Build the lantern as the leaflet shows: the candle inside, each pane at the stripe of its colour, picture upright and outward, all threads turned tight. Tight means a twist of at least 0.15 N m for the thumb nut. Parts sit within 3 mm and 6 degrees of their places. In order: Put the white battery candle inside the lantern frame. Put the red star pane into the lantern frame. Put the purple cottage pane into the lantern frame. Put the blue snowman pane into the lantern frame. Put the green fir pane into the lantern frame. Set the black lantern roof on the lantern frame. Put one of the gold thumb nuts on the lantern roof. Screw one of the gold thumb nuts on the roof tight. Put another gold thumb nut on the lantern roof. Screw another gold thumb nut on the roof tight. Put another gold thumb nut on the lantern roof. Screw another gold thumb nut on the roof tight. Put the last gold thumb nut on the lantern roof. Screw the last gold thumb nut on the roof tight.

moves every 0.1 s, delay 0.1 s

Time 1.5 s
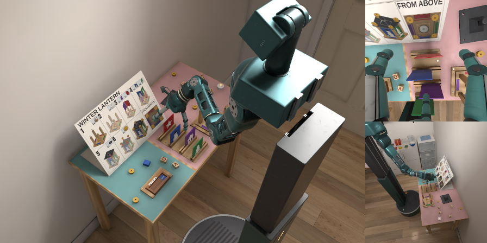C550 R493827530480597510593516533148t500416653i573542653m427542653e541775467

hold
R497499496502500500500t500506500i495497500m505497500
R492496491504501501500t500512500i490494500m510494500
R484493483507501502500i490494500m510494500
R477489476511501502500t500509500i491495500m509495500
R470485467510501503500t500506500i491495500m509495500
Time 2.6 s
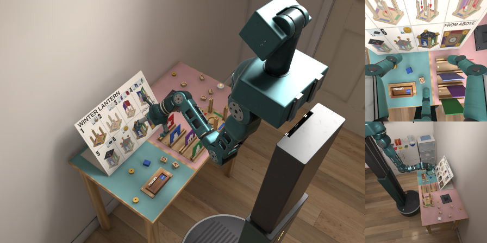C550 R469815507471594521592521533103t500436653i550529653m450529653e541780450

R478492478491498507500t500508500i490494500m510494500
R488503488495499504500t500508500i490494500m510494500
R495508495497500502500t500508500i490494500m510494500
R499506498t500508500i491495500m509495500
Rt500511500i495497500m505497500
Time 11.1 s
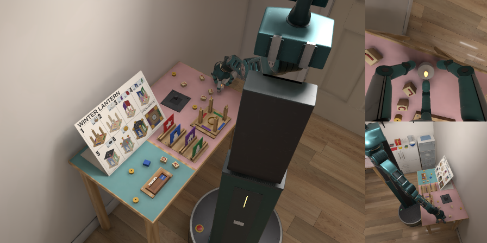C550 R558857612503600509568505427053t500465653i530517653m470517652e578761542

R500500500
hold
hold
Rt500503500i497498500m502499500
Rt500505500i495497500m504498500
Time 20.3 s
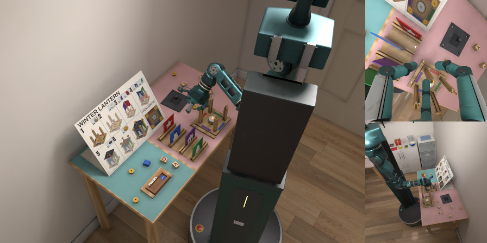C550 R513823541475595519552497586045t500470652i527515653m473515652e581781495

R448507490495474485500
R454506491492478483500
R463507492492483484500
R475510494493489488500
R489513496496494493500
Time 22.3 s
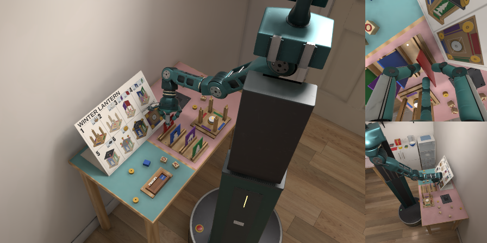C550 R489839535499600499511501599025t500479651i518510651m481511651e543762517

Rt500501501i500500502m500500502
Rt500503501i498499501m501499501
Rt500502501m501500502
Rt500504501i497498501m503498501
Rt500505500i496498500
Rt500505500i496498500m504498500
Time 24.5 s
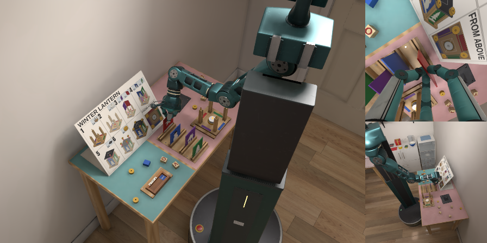C550 R488833535483598508511494599000t500494651i509505653m494503651e554771510

R506461502513490514500
R512466505520480516500
R518476507529471514500
R522484508535466510500
R524489508539464503500
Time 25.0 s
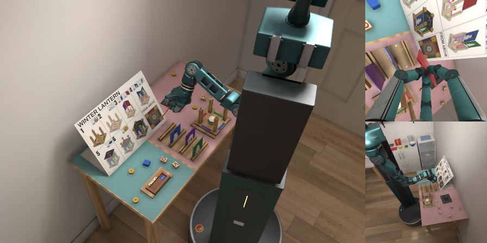C550 R492815537453585526492467594000t500494651i509505653m494503651e569778501

R525490510540465496500
R524490511540465489500
R524490511540466482500
R525489511538467476500
R525488512535468472500
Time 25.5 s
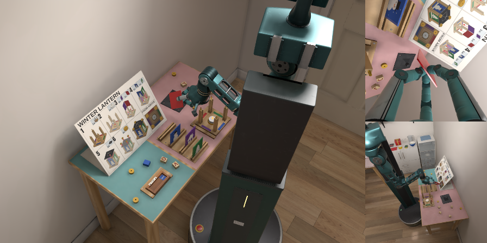C550 R505808543437566542442425531000t500494651i509505653m494503651e582782491

R524488513529467468500
R523488512524466465500
R521488513516465462500
R520488513509464461500
R519488513502463461500
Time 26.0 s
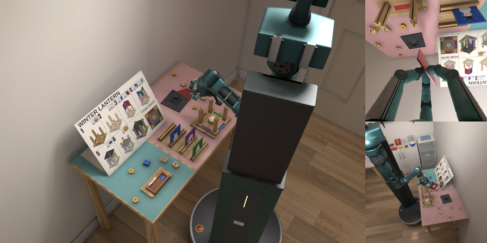C550 R518803548452578540415470456000t500494651i509505653m494503651e582782490

R519489512496462463500
R519490512490461466500
R519492512486461471500
R517497511486463477500
R515505509489467484500
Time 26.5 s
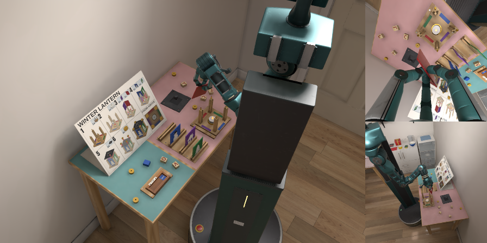C550 R528798554490599510457504410000t500494651i509505652m494503651e570779500

R510517505494479491500
R506525502497491497500
R502525499
R501518499
R500510500501500500500
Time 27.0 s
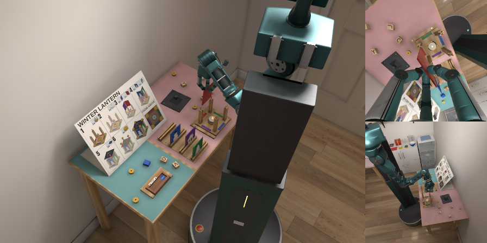C550 R533806556504600497488497401000t500494651i509505652m494503651e572779501

hold
R499500500
hold
hold
hold
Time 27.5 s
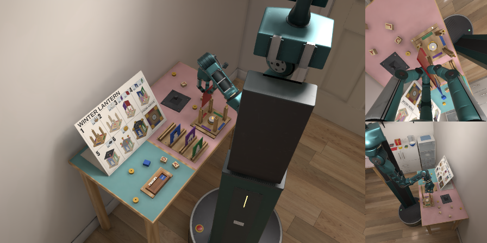C550 R533809556504600497488498401000t500494651i509505652m494503651e573779500

hold
R499501500500499499500
R499502500500499498500
R499504500
R500505500499500499500
R500507500
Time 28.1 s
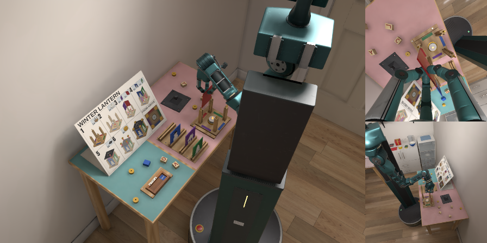C550 R533809556506600498489498401000t500494651i509505652m494503651e573779500

R500507500
R500508500
R500507500
hold
hold
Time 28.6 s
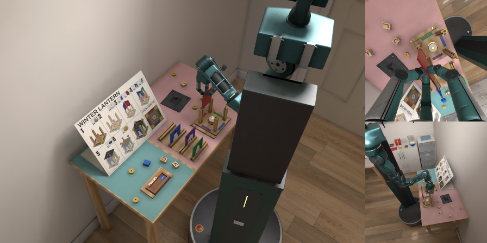C550 R533813556507600497489497401000t500494651i509505652m494503651e573779500

R500500500
hold
R500501500
R500507500
R500514500
R500523499
R500529499
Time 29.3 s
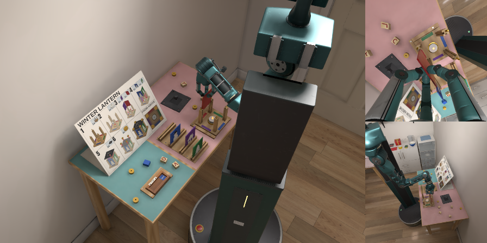C550 R533816556507600497489497401000t500494651i509505652m494503651e574780499

R500533499
R500532500
R500527500
R500520500
R500514500
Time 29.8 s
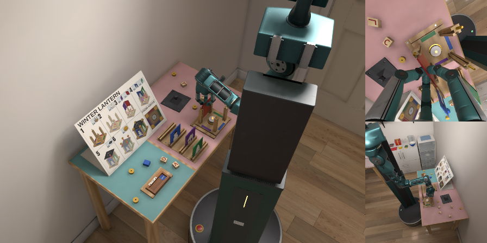C550 R533832556507600496489497401000t500494651i509505653m494503651e576780497

R501510499
R500505500
hold
R500500500
hold
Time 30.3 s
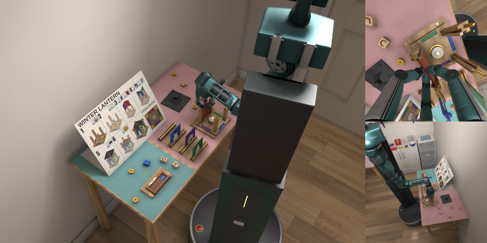C550 R533836556507600497489498401000t500494651i509505652m494503651e577780497

Rt500511494i484491490m514492491
Rt500504498i494497497m505497497
Rt500499500i501500500m499500500
Rt500499500m499501500
Rt500498500i501501500m498501500
Rt500498500i501501500m498501500
Rt500493500i504503499m495503500
Rt500486500i510506499m488507500
Rt500486500i509505499
Rt500491500i506503500m492505501
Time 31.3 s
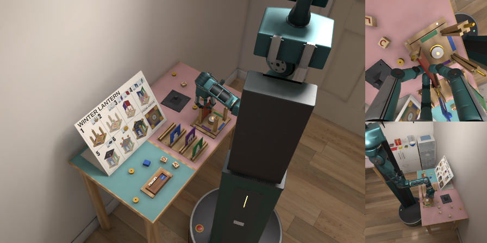C550 R533836556507600497489497401014t500485652i515509652m488507652e577780497

hold
Rt500500501
hold
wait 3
R500498500
R500492500
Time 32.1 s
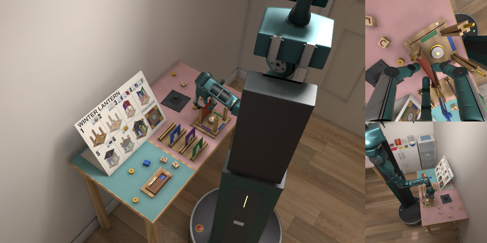C550 R533836556507600497489497401030t500477653i521512652m480511652e577780497

R500484500
R500474500
R500467499501502500500
R498471496503512502500
R497480492505525505500
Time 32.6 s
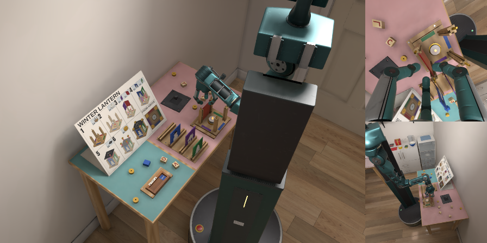C550 R533825555506600498486499401030t500477653i521512652m480511652e576780497

R495491487507537510500
R494497484509544514500
R494502483510546520500
R495502484510545525500
R496503484507544530500
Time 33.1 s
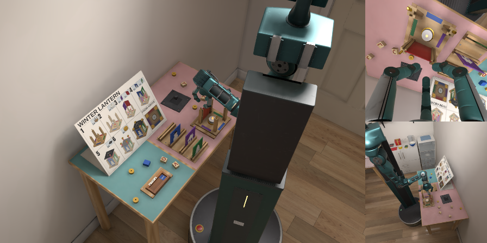C550 R530821550488598513432501427030t500477653i521512652m480511652e578781494

R495503484504543532500
R494503485497542533500
R493503485491541533500
R493503485485541532500
R492503484480541530500
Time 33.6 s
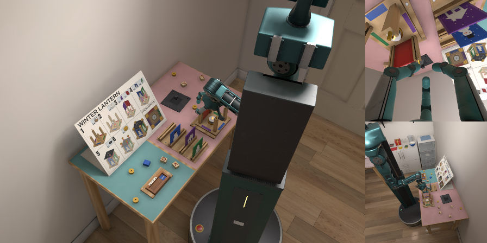C550 R526822542457582537410456492030t500477653i521512652m480511652e590782486

R492502484474540526500
R492502484470539522500
R491501485467539518500
R491502485466540514500
R490501486466541508500
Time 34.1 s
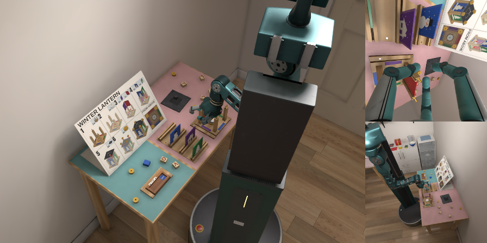C550 R521824532450580535464445575030t500477653i521512652m480511652e593782483

R491501486466541501500
R490501487468542495500
R491501487470543490500
R490501486473545487500
R491501486478545486500
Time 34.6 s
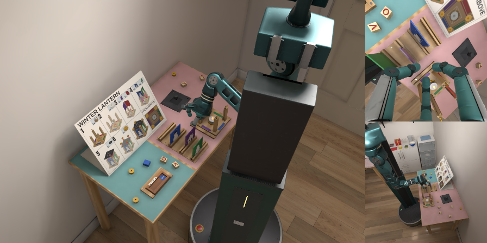C550 R518825525472594518526489596030t500477653i521512652m480511652e586782488

R492503486484545489500
R493504486489543491500
R494505487493537494500
R496507490495529495500
R498511495497516497500
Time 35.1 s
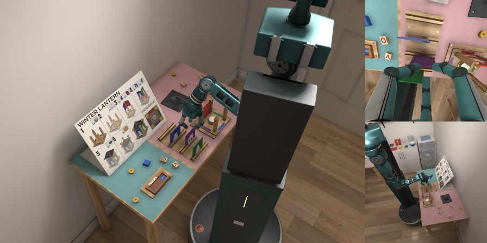C550 R514826518497600502585501553030t500477653i521512652m480511652e584782490

R499514499499506499500
R500510500
hold
hold
hold
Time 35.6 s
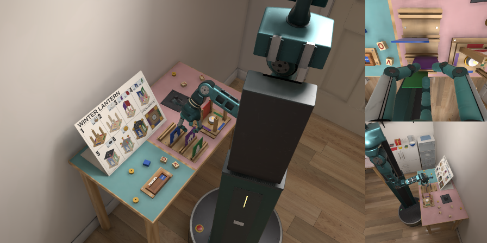C550 R513831517500600500592500540030t500477653i521512652m480511652e585782489

hold
R501508500
R501516500500501500500
R501520500
R500517500
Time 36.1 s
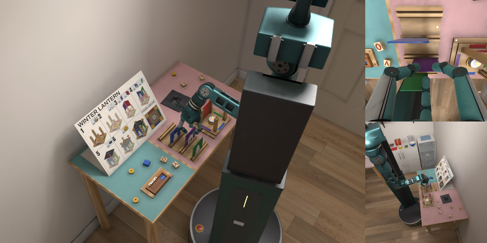C550 R514834517500600499592500540030t500477653i521512652m480511652e585782489

R500510500
R500504500
hold
hold
Rt500504500i498499500m502499500
Rt500506500i496498500m504498500
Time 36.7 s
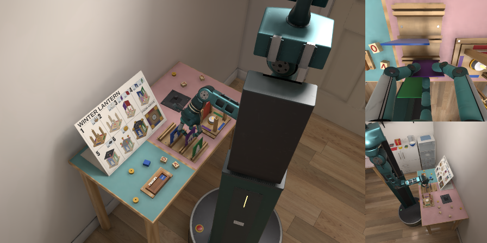C550 R514839517500600500592500539030t500477653i521512652m480511652e586782488

Rm504497500
Rt500506500i496498500m504497500
Rt500506500i496498500m505497500
Rt500506500i496498500
Rt500506500i496498500m505497500
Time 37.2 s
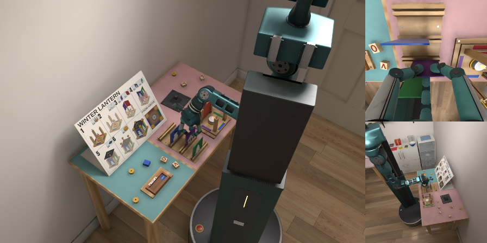C550 R514839517500600500592500539017t500485653i516509652m485509653e586782488

Rt500506500i496498500m505497500
Rt500506500i496498500m505497500
Rt500501499i496498500m501500499
Ri496498500m500500499
Ri496497500
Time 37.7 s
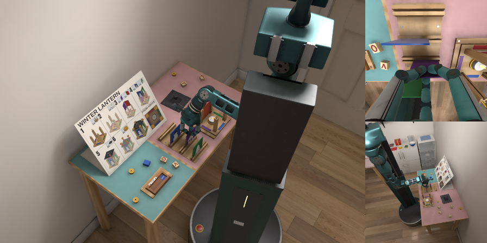C550 R514839517500600500592500539006t500491654i511506652m489506654e586782488

Ri496497500
Ri495497500
Rt500503498i496497497m505497497
Rt500508496i490494493m512493494
R500498500t500512494i486492489m516491490
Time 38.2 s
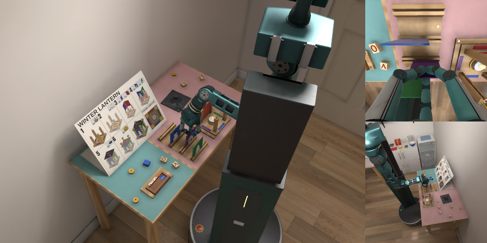C550 R514839517500600500592500539003t500491652i507504653m489506652e586782488

R500492500i487492491m515492492
R500483500t500510495m514492492
R500473500
R501467500501498501500
R503469502502487503500
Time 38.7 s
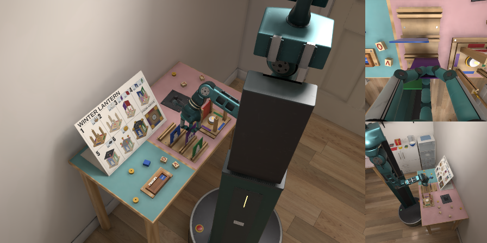C550 R514831517500600500592500539000t500493651i506503652m490506652e585782488

R506476504504474505500t500511494i485491490m516491490
R508483507508462509500t500513493i483490488m518490488
R509487508513456513500t500514492i482489487m520489487
R510490507518455515500
R510491506523456516500i482489486
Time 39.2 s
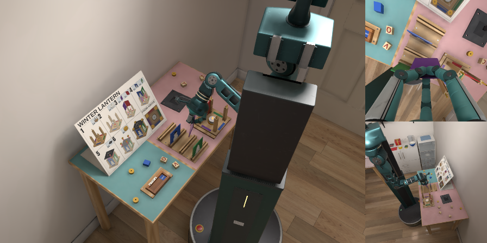C550 R517820520481598510556502583000t500493651i506503652m491505652e586782489

R509492506528457515500t500511493i484491489m516491489
R509492507531458512500t500510495i486492491m514492491
R509492507534459507500t500509495i487493492m514492492
R509492508537461503500
R508491508538462497500
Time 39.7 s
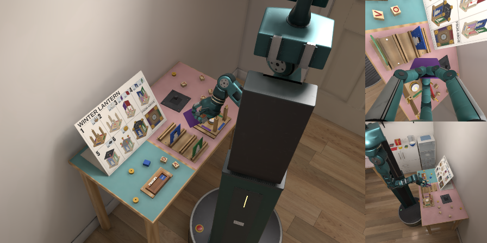C550 R521816524447579530489459590000t500493651i506503652m490506652e595781480

R509490508538463491500
R509490508538464486500t500511494i485491490m516491490
R508490508538465482500t500512493i483490488m518490488
R508489509536465478500t500514492i482489486m519489487
R508489509534465475500
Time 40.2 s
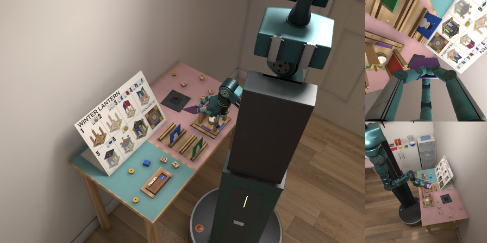C550 R525810528438568540435427523000t500493651i506503652m490506652e603780478

R508489510530465472500
R507489510526465470500
R507488510521463468500
R507489509515462466500
R506489509509461466500
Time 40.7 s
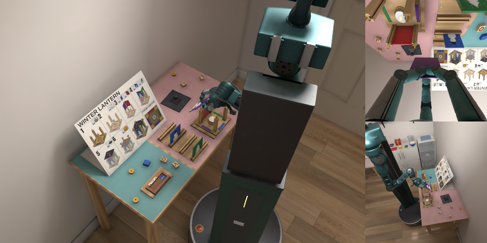C550 R530805533450579536420474447000t500493651i506503652m490505652e602781482

R506490510504459466500
R506490510500457469500
R507491510496455471500
R508491509494454476500
R508492510494453482500
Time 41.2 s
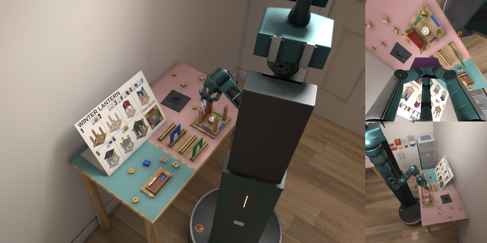C550 R533800537482598511475506403000t500493651i506503652m490505652e589782486

R507496509496456488500
R507502508497461493500
R505513504498474496500
R503522502499487499500
R501524500t500511493i485491489m516490489
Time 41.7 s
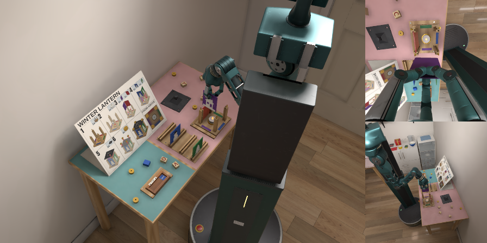C550 R537802541497600497538498407000t500493651i506503652m490505652e585782490

R501518500t500510495i487492491m515492491
R500510500t500509495i488493492m514492492
hold
R500500500500500500500
hold
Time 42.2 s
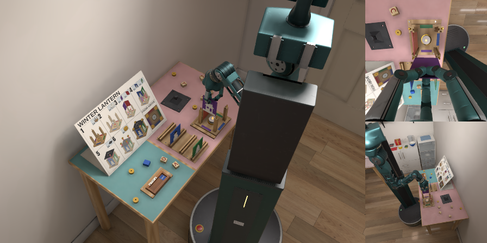C550 R537809541496600497539498408000t500493651i506503652m490506652e589782486

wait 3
R500501499501499499500
R499503499502499499500
R499505499502499499500
R500506499
R500507499
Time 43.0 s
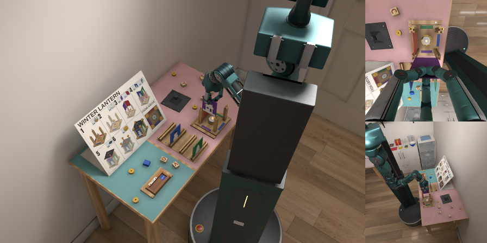C550 R537810540498600499541500409000t500493651i506503652m490506652e589782486

R500507500
R500508500
R500507500
R501505500
hold
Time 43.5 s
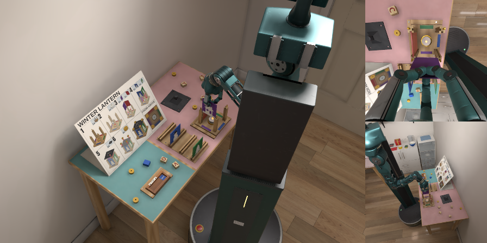C550 R537813540498600499541500409000t500493651i506503652m490506652e591782485

R500500500
hold
hold
hold
R500506500
R500514500
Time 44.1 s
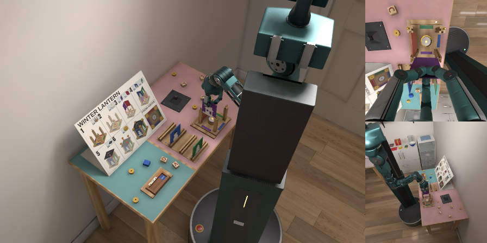C550 R537814540498600499541500409000t500493651i506503652m490506652e591782484

R501524500
R501529500
R501533499
R500532499t500511494i485492490m516491490
R500527499t500512493i483490488m518490488
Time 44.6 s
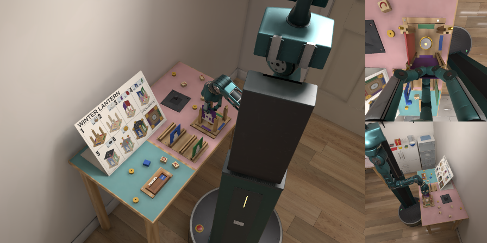C550 R537828540498600499541500409000t500493651i506503652m490506652e594782482

R500521499t500514492i482489487m519489487
R500515500
R500510500t500511493i485491489m516491489
R500505500t500510495i486492491m514492491
Rt500509495i487493492m514492492
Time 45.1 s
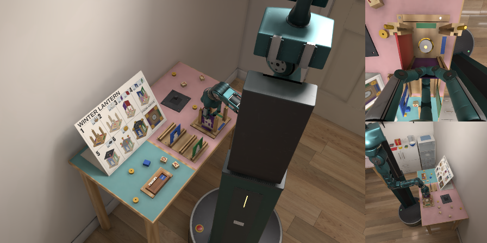C550 R537836540498600499541500409000t500493651i506503652m491505652e595781481

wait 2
Rt500507496i490494493m512493493
Rt500498499i499500497m503498497
Rt500488501i510506500m493504500
Rt500484501i514508501m490506500
Rt500484502i515509502m489506501
Rt500492501i509505502m493504501
